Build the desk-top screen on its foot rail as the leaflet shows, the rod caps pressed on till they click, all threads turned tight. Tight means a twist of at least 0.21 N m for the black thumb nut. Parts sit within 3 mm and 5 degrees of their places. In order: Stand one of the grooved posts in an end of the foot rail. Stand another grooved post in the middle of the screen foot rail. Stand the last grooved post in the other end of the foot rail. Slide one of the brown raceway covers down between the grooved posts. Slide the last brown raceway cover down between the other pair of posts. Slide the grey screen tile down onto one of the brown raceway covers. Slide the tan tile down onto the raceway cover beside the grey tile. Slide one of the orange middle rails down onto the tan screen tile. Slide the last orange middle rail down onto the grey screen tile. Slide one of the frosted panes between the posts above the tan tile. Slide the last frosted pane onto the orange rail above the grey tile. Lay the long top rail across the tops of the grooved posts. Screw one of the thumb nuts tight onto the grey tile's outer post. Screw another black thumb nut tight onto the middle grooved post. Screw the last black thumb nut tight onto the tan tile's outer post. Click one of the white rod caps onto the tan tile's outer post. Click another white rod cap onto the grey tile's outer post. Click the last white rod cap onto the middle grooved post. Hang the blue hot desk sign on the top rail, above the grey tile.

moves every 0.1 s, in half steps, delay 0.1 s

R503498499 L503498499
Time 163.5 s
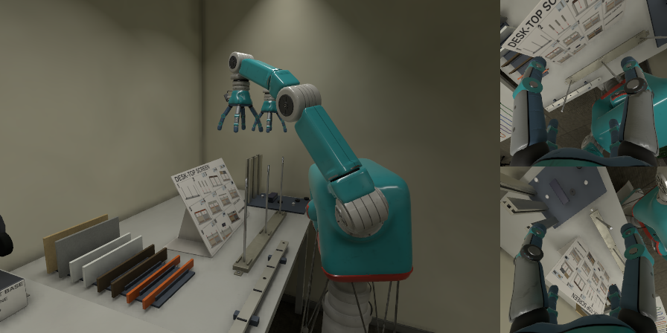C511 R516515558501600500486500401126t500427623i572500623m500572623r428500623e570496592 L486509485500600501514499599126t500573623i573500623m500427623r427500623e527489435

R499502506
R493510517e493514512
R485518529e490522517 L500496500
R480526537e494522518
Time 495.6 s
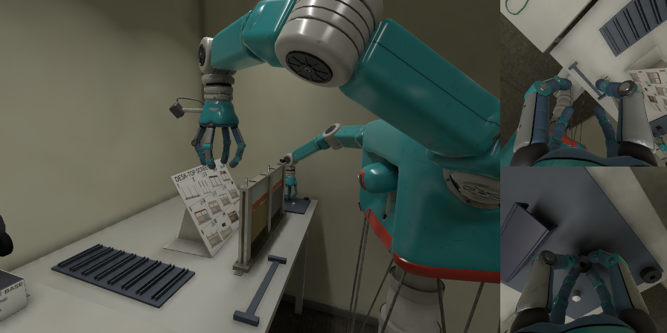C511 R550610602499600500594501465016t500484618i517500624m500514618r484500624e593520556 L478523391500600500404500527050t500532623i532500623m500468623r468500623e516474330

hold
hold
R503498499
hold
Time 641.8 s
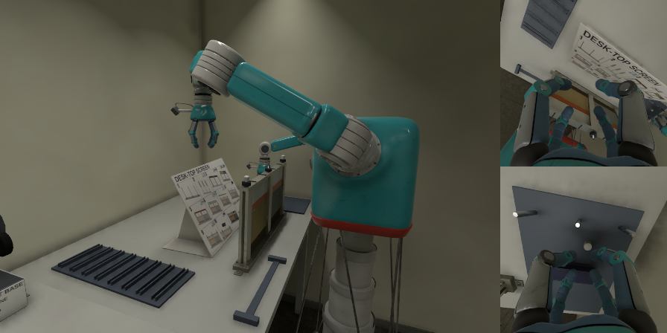C511 R516598610500600500582500557031t500478623i522500623m500522623r478500623e584522598 L456523471500600500414500550050t500532623i532500623m500468623r468500623e477474402

hold
hold
hold
hold
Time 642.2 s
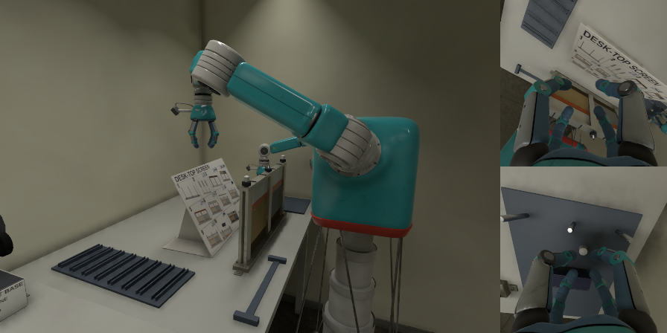C511 R516600612500600500582500557031t500478623i522500623m500522623r478500623e583524597 L456523471500600500414500550050t500532623i532500623m500468623r468500623e477474402

hold
hold
hold
R501512498
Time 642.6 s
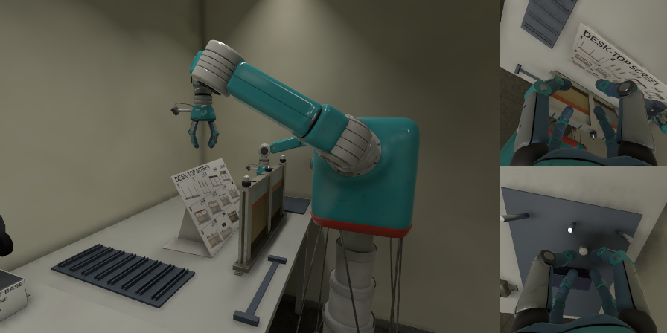C511 R515600612500600500582500557031t500478623i522500623m500522623r478500623e583524597 L456523471500600500414500550050t500532623i532500623m500468623r468500623e477474402

R500528500499498502500
R500534500
R500530500
R501524498
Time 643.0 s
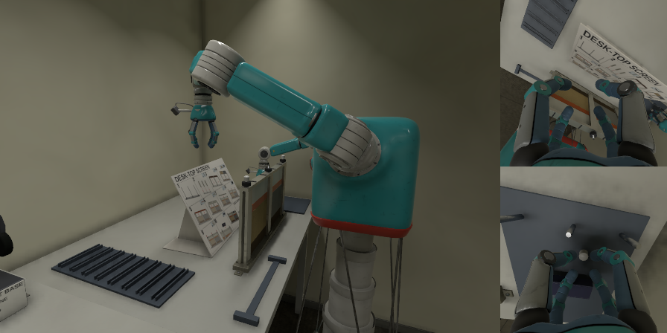C511 R515606612499600500582501557031t500478623i522500623m500522623r478500623e582527597 L456523471500600500414500550050t500532623i532500623m500468623r468500623e477474402

R501518498
R503512499
R503508499
hold
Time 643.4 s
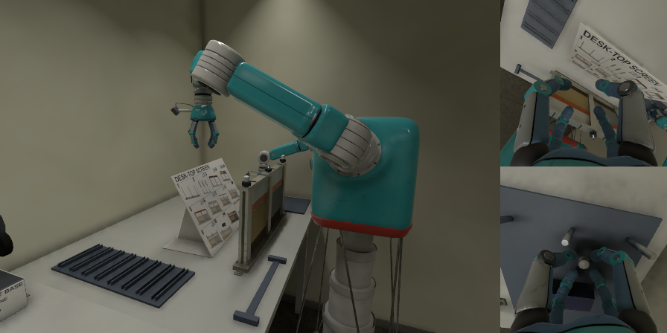C511 R515610612499600500582501557031t500478623i522500623m500522623r478500623e581529596 L456523471500600500414500551050t500532623i532500623m500468623r468500623e477474402

hold
hold
Rt500508500i493500500m500492500r508500500
Rt500502499i497500499m500497499r503500499
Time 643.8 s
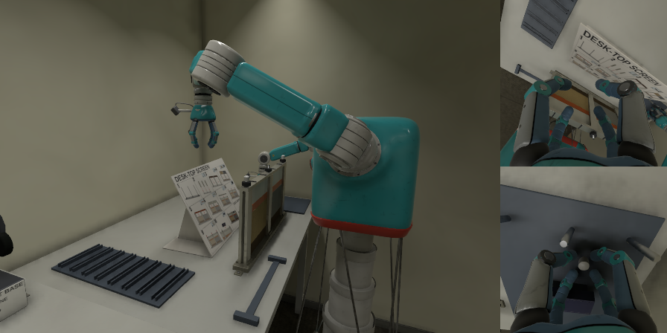C511 R515611612499600500582501557031t500478623i522500623m500522623r478500623e581530596 L456523471500600500414500550050t500532623i532500623m500468623r468500623e477474402

Rt500509497i488500495m500487495r512500495
Rt500504500i496500500m500495500r504500500
Rt500502501i499500501m500498501r501500501
Rt500501502i506500503m500505503r494500503
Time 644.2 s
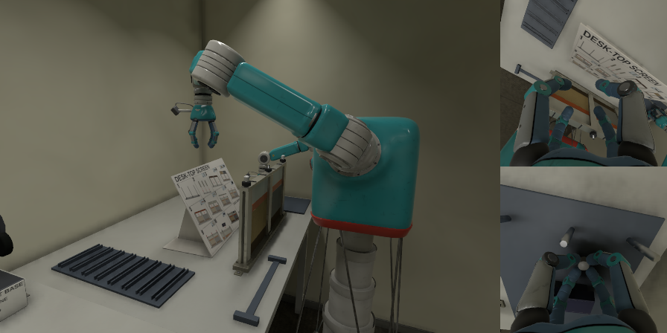C511 R515611612499600500582501557014t500485621i514500620m500513621r486500621e581530596 L456523471500600500414500550050t500532623i532500623m500468623r468500623e477474402

Rt500505498i492500497m500492497r508500497
Rt500513493i481500490m500480489r519500490
Rt500501501i499500501m500498501r502500501
Rt500503499i498500499m500496498r502500499
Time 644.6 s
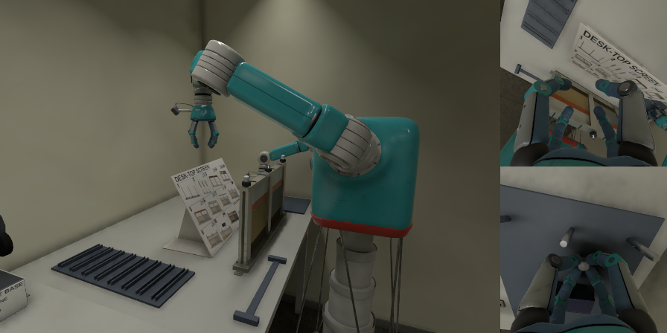C511 R515611612499600500582501557011t500488622i513500621m500512622r488500621e581530596 L456523471500600500414500550050t500532623i532500623m500468623r468500623e477474402

Rt500510494i488500493m500485491r513500492
Rt500518489i477500485m500475483r523500484
Rt500516490i479500487m500477485r521500486
Rt500517489i478500485m500476483r522500485
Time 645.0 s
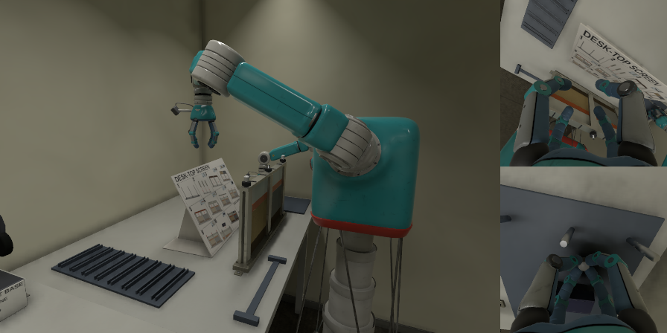C511 R515611612499600500582501557010t500488622i512500621m500512622r488500621e581530596 L456523471500600500414500550050t500532623i532500623m500468623r468500623e477474402

hold
Ri478500485
hold
R501490498
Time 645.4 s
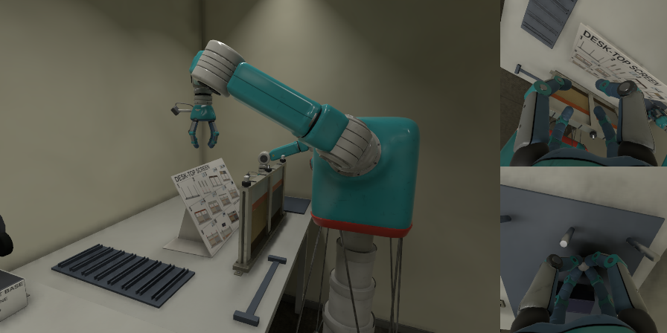C511 R515611612499600500582501557010t500489622i512500621m500512622r488500621e581530596 L456523471500600500414500550050t500532623i532500623m500468623r468500623e477474402

R501476498
R500458496
R502446489
R501438470500502500500
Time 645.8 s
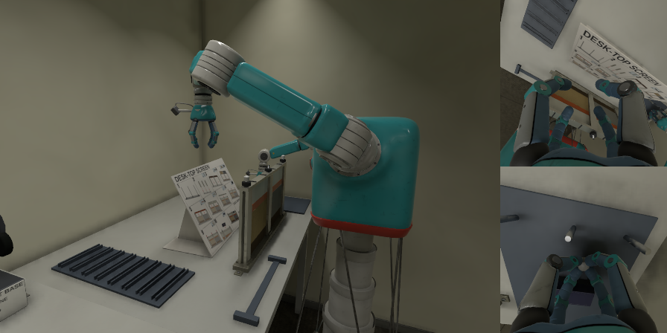C511 R515605611499600500582501557010t500489622i512500621m500512622r488500621e582526597 L456523471500600500414500550050t500532623i532500623m500468623r468500623e477474402

R502432445
R502430427500504500500
R500432421
R501436419498504499500
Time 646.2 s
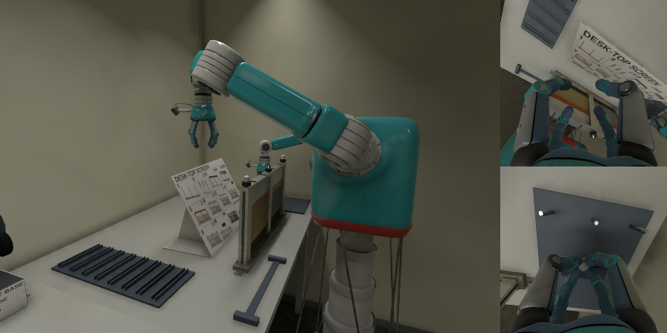C511 R515593601499600500583501556010t500489622i512500621m500512622r488500621e585520598 L456523471500600500414500551050t500532623i532500623m500468623r468500623e477474402

R501436419
R499434418501504498500
R500436417501504498500
R500436417e478470494
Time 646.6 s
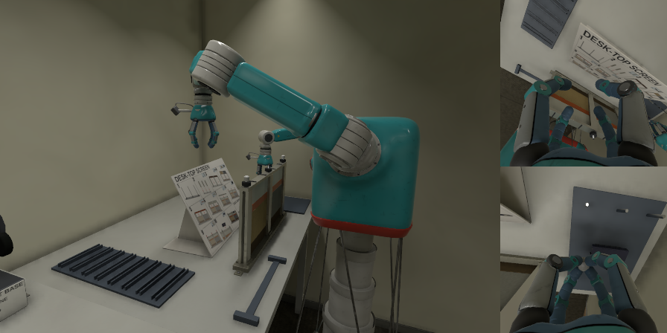C511 R515579583500600500584500554010t500489622i512500621m500512622r488500621e585513598 L456523471500600500414500550050t500532623i532500623m500468623r468500623e477474402

R501436419498504499500
R501434419
R500434417500504500500
R500436417
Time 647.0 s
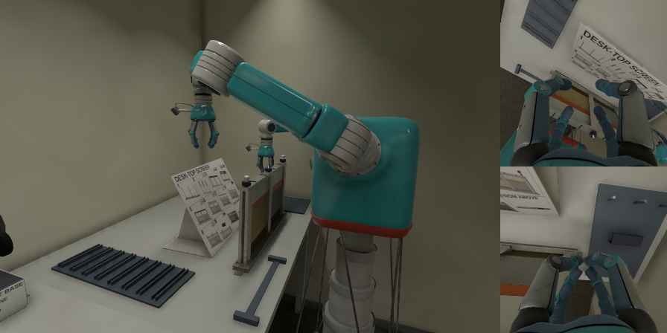C511 R515565565500600500586500551010t500489622i512500621m500512622r488500621e580507597 L456523471500600500414500550050t500532623i532500623m500468623r468500623e477474402

R500440417500504500500
R500444414
R500450409498504499500
R502454406
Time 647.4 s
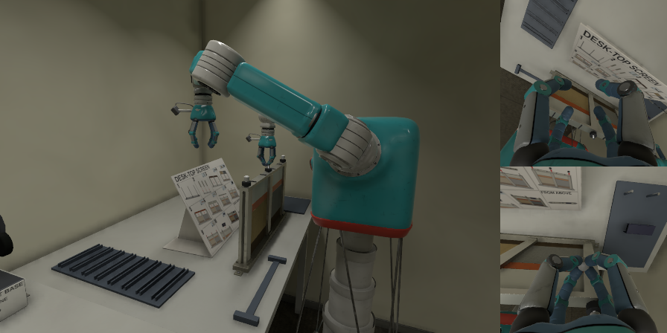C511 R514552547500600501587500549010t500489622i512500621m500512622r488500621e570502592 L456523471500600500414500550050t500532623i532500623m500468623r468500623e477474402

R501460403500504500500
R501464403500504500500
R501466403500504500500
R499466404499504502500
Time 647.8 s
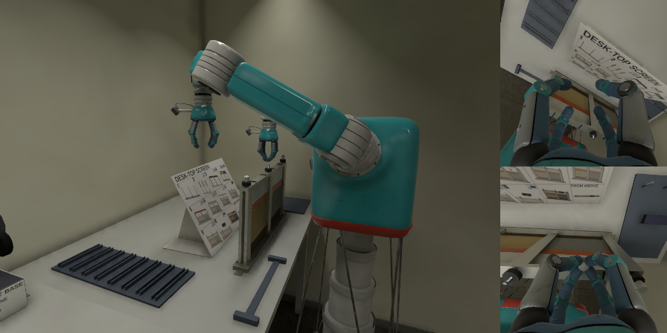C511 R514543526500600500589499547010t500489622i512500621m500512622r488500621e556497583 L456523471500600500414500550050t500532623i532500623m500468623r468500623e477474402

R499466404497504501500e446470438
R501470415498504499500e456470441
R503476432500504500500
R502482450
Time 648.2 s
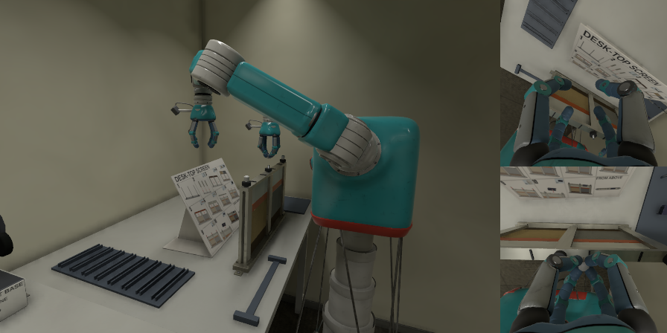C511 R514537505500600500590500544010t500489622i512500621m500512622r488500621e545491570 L456523471500600500414500551050t500532623i532500623m500468623r468500623e477474402

R502484462
R501488470
R501490479500502500500
R501494487
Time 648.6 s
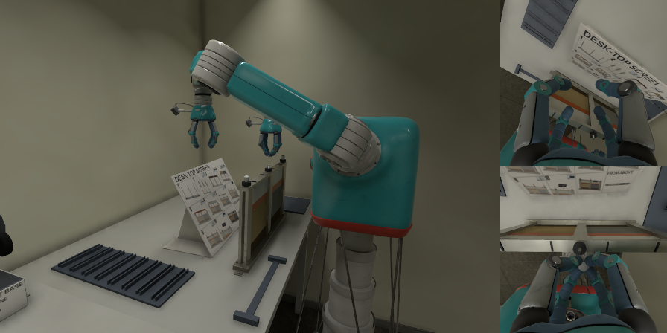C511 R514534496500600500590500543010t500489622i512500621m500512622r488500621e540488563 L456523471500600500414500550050t500532623i532500623m500468623r468500623e477474402

hold
hold
hold
hold
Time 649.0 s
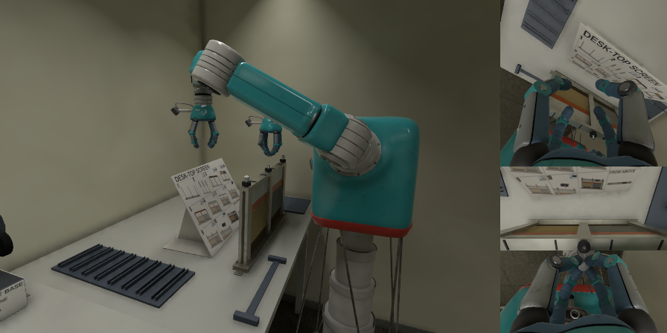C511 R514533494500600500591500542010t500489622i512500621m500512622r488500621e540488561 L456523471500600500414500551050t500532623i532500623m500468623r468500623e477474402

hold
hold
R503506499
R502516501
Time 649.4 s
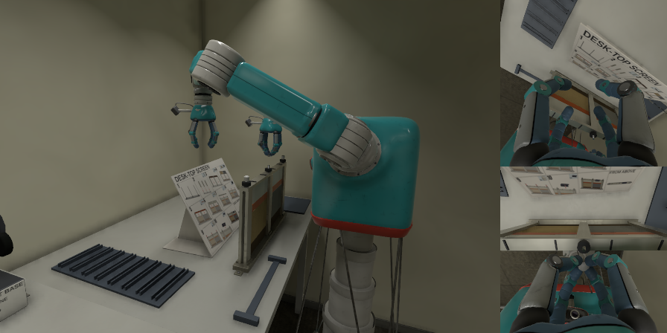C511 R514533495500600500591500542010t500489622i512500621m500512622r488500621e540488561 L456523471500600500414500551050t500532623i532500623m500468623r468500623e477474402

R500522500
R500524500
R501518498
R501512498
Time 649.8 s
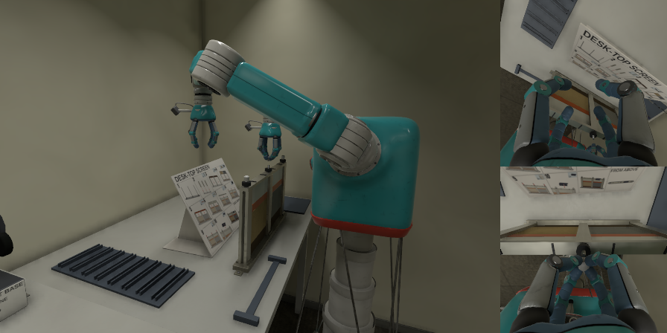C511 R513539495501600500591499542010t500489622i512500621m500512622r488500621e539491562 L456523471500600500414500550050t500532623i532500623m500468623r468500623e477474402

R500508500
R502506501
hold
hold
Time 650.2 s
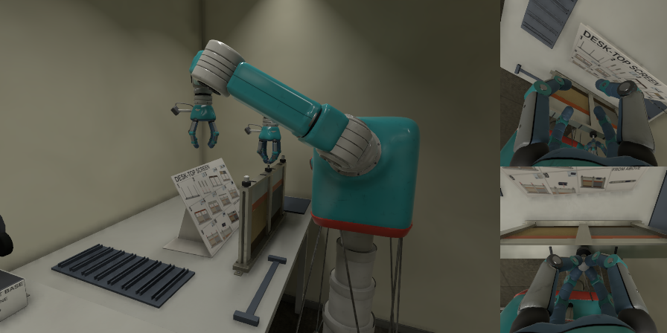C511 R513541495500600500591500542010t500489622i512500621m500512622r488500621e539492562 L456523471500600500414500550050t500532623i532500623m500468623r468500623e477474402

hold
R501498498t500518488i479499486m500475483r522499486
R501502498
R501506498
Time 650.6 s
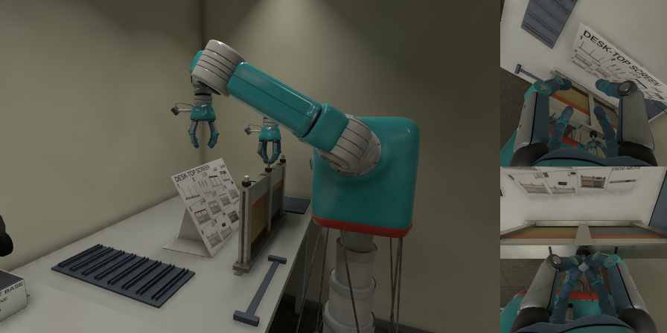C511 R513541495500600500591500542010t500489622i512500621m500512622r488500621e539492562 L456523471500600500414500550050t500532623i532500623m500468623r468500623e477474402

R501508498
R501508498
R503508499
R503508499
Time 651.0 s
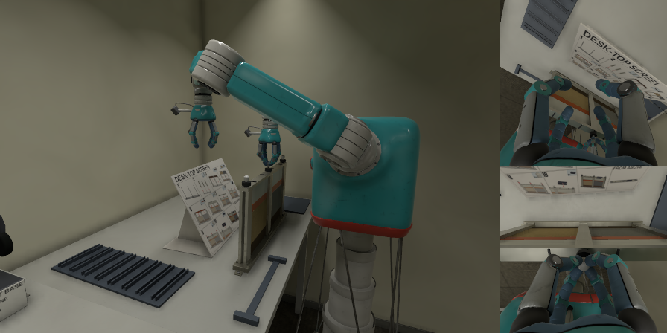C511 R513543495500600500591500542010t500489622i512500621m500512622r489500621e538493562 L456523471500600500414500550050t500532623i532500623m500468623r468500623e477474402

R502508501
R502514501
R502518501
R500498500500500500500
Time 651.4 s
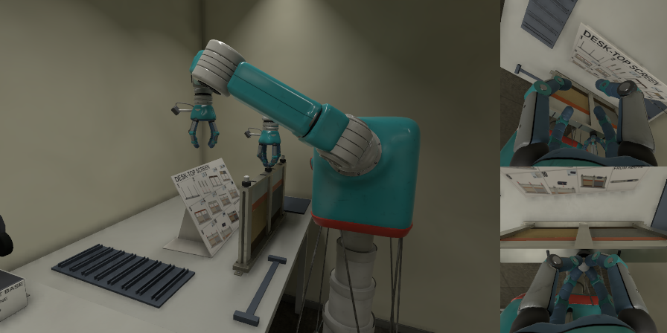C511 R513544495500600500591500542009t500489621i512500621m500512622r489500621e538494562 L456523471500600500414500551050t500532623i532500623m500468623r468500623e477474402

Rt500516490i478500485r522500485
R501500498
hold
hold
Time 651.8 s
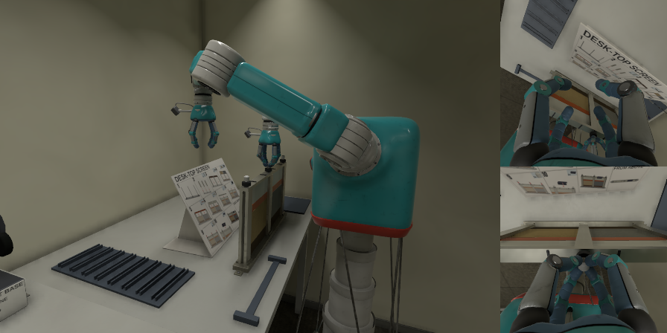C511 R513544495500600500591500542010t500489622i512500621m500512622r489500621e538494562 L456523471500600500414500551050t500532623i532500623m500468623r468500623e477474402

hold
R501496498
R501494498
R501492498
hold
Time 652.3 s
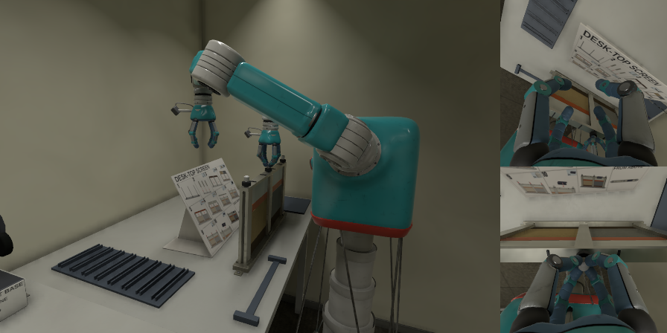C511 R513544495500600500591500542010t500489622i512500621m500512622r489500621e538494562 L456523471500600500414500551050t500532623i532500623m500468623r468500623e477474402

hold
R503498499
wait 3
Rt500511494i486500492m500484491r515500492
Rt500502499i497500499m500497499r503500499
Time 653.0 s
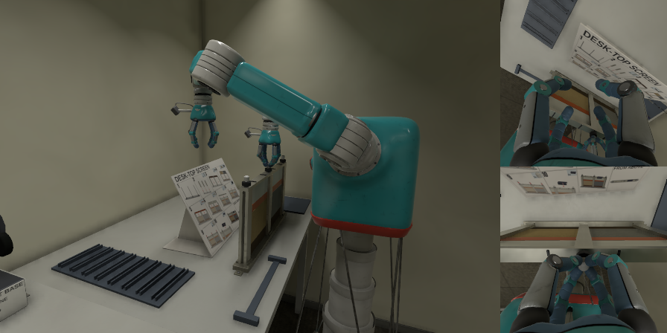C511 R513544495500600500591500542010t500488622i512500621m500512622r488500621e538494562 L456523471500600500414500551050t500532623i532500623m500468623r468500623e477474402

Rt500499500i501500500m500501500r499500500
Rt500498500i502500500m500502500r498500500
Rt500497499i503500499m500503499r497500499
hold
Rm500502500r498500500
Rt500498501i501500501m500503501r498500501
Rt500497501i502500502m500503501r497500502
Rt500497501i502500502m500503501
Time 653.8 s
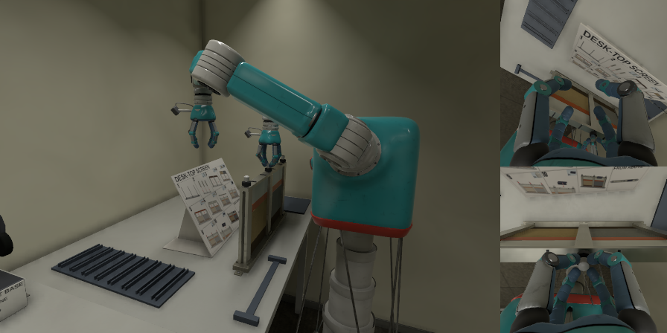C511 R513544495500600500591500542021t500483622i517500622m500517622r484500622e538494562 L456523471500600500414500550050t500532623i532500623m500468623r468500623e477474402

Rt500498501i502500501r497500501
R501496498
hold
R503488499t500493500i508500500m500507500r493500500
R502466501t500484500i516500500m500516500r485500500
R503450515t500477500i523500500m500523500r477500500
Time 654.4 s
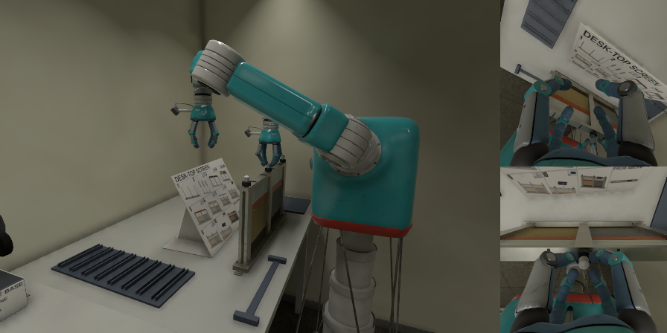C511 R513542495500600500591500542030t500478623i522500623m500522623r478500623e538493562 L456523471500600500414500551050t500532623i532500623m500468623r468500623e477474402

R508452546t500482500i520500500m500520500r480500500
R514466575i513500500r487500500
R517486594m500506500
R516498598
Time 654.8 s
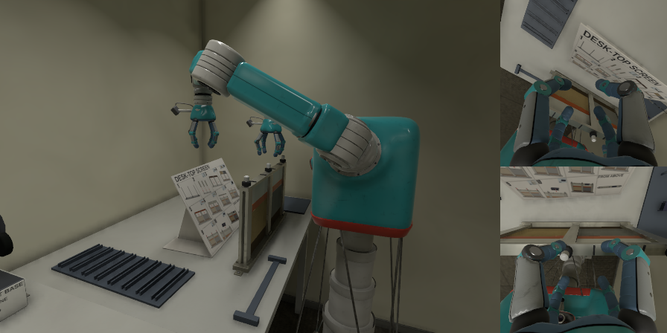C511 R515534507500600500591500542072t500457623i542500623m500542623r458500623e545490569 L456523471500600500414500551050t500532623i532500623m500468623r468500623e477474402

R516502598
R517502601
R517502601
R517502601
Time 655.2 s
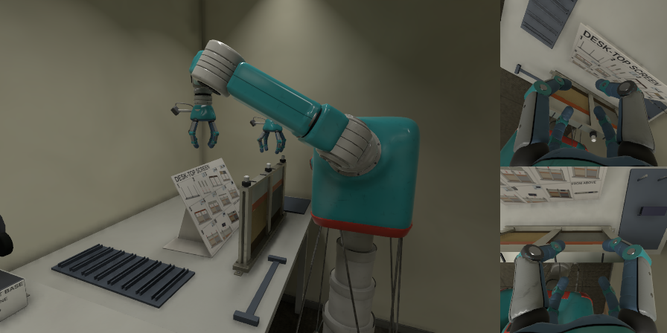C511 R518535529500600499591500542073t500457623i544500623m500544623r456500623e560493584 L456523471500600500414500551050t500532623i532500623m500468623r468500623e477474402

R516500598
R516500598501498498500
R517502601
R516508598
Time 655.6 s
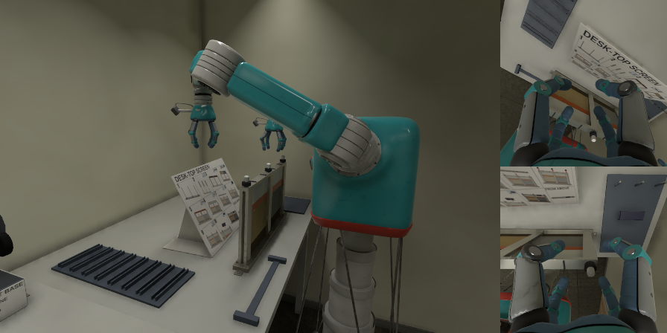C511 R521536551501600500590500543073t500457623i544500623m500544623r456500623e576495594 L456523471500600500414500551050t500532623i532500623m500468623r468500623e477474402

R516524591e562508518
R513544580e555510514
R510564566
R507580555
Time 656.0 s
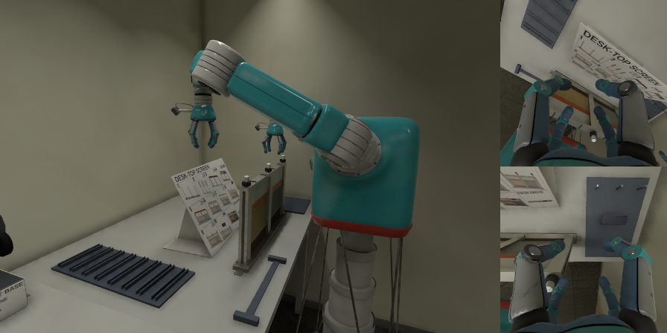C511 R524543571501600500590500543073t500457623i544500623m500544623r456500623e590498598 L456523471500600500414500550050t500532623i532500623m500468623r468500623e477474402

R507586551
R508584549
R509584547
R508586549
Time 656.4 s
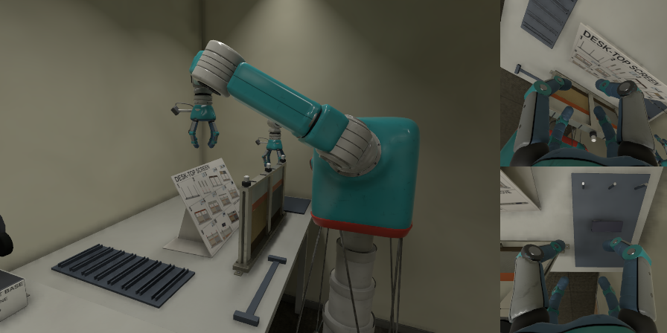C511 R526565583501600500590499543073t500457623i544500623m500544623r456500623e596506600 L456523471500600500414500550050t500532623i532500623m500468623r468500623e477474402

R510586550
R509582547
R507576544
R505566538
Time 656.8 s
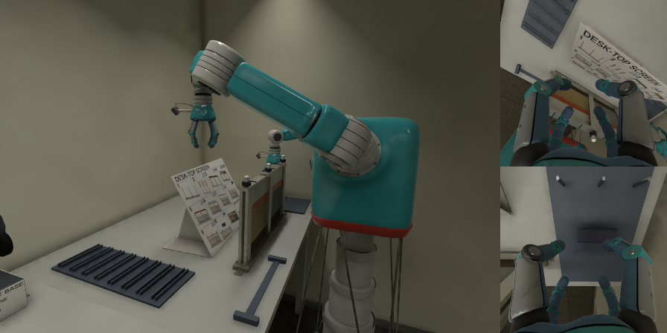C511 R528582593501600500590499543073t500457623i544500623m500544623r456500623e598512600 L456523471500600500414500550050t500532623i532500623m500468623r468500623e477474402

R505550531
R506536522
R505526515
R503518511
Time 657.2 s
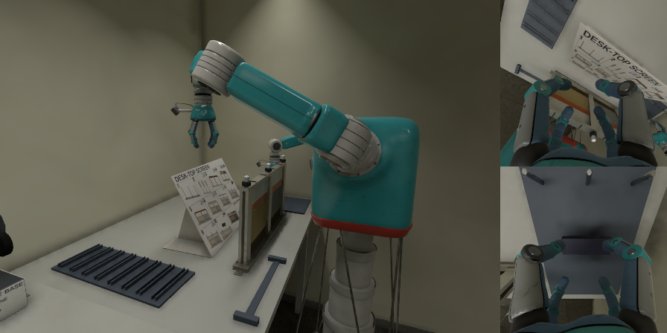C511 R529593599501600500590500543073t500457623i544500623m500544623r456500623e598517600 L456523471500600500414500550050t500532623i532500623m500468623r468500623e477474402

hold
hold
hold
hold
hold
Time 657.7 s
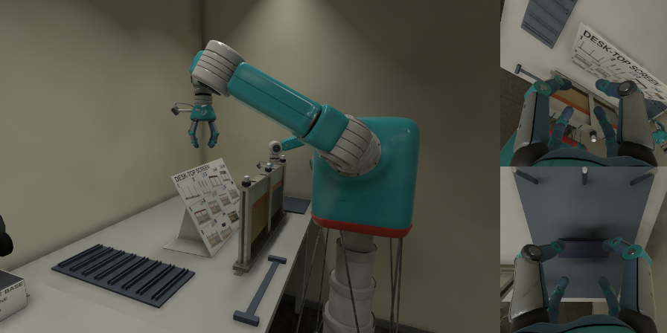C511 R529595600500600500590500543073t500457623i544500623m500544623r456500623e597518600 L456523471500600500414500550050t500532623i532500623m500468623r468500623e477474402

hold
R500516500
R500534500
R500540500499500502500
R498536499
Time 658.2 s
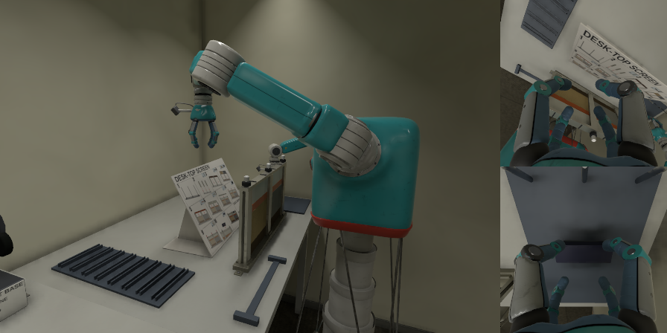C511 R529600600500600500590500543073t500457623i544500623m500544623r456500623e596520600 L456523471500600500414500551050t500532623i532500623m500468623r468500623e477474402

R501530498
R500522500
R502514501
R503510499
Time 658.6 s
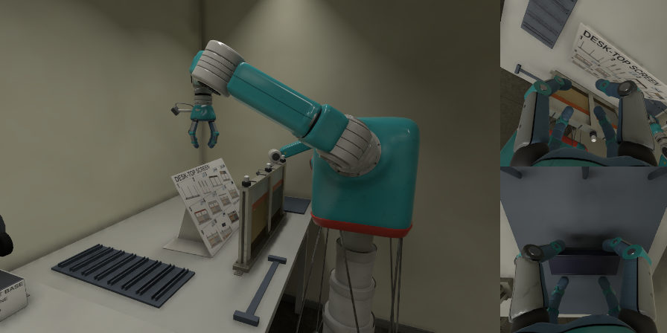C511 R528607601500600500590500543073t500457623i544500623m500544623r456500623e595524600 L456523471500600500414500551050t500532623i532500623m500468623r468500623e477474402

hold
hold
hold
Rt500508500i492500500m500492500r508500500
Rt500503500i496500500m500496500r504500500
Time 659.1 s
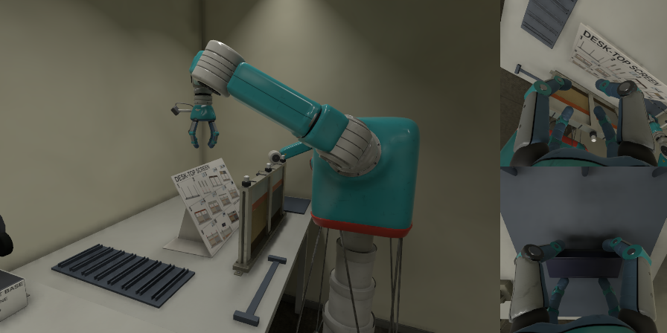C511 R529608600500600500590500543073t500457623i544500623m500543623r456500623e595525600 L456523471500600500414500550050t500532623i532500623m500468623r468500623e477474402

Rt500512498i482500497m500482497r518500497
Rt500505500i495500500m500495500r505500500
Rt500505500i496500500m500495500r504500500
Rt500505499i493500499m500493499r507500499
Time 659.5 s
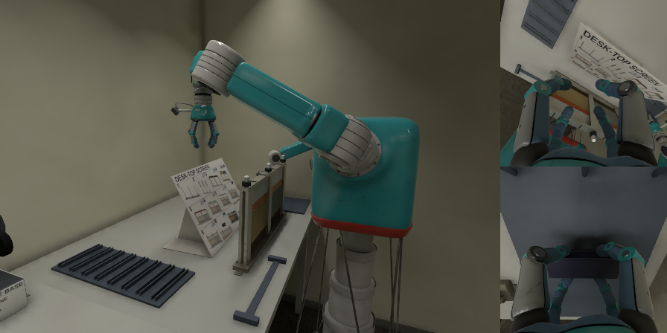C511 R528608600500600500590501543054t500466623i534500622m500533623r467500623e595525600 L456523471500600500414500550050t500532623i532500623m500468623r468500623e477474402

Rt500516494i476500491m500476491r524500491
Rt500525489i465500482m500464481r535500482
Rt500522491i468500485m500468484r531500485
R501498498t500519493i472500488m500472487r527500488
Rt500512496i481500493m500480493r518500493
Rt500511497i483500495m500483494r516500495
hold
